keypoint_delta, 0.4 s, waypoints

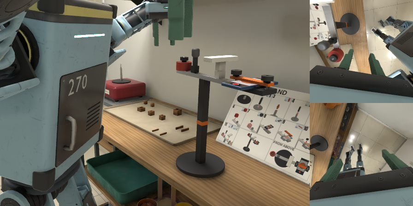R 43 5 439, 0 100 0, -23 0 -97, 110. L 32 46 897, 3 100 2, -96 3 -26, 44. Base. Camera 498, 0 27 96, 100 0 0

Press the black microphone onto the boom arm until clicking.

done
